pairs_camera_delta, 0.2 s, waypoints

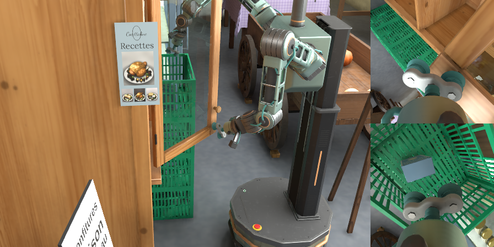R -70 -373 2261, -33 80 50, -91 -42 6, 40. L 129 31 1697, -61 20 77, -63 -71 -32, 40. Camera 1827, 1 -87 -49

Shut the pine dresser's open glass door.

R: position x=-1 y=+0 z=+1 rotation rx=-0.2 ry=+0.4 rz=-0.7 | L: position x=-44 y=-19 z=+32 rotation rx=-1.9 ry=+0.5 rz=-1.9
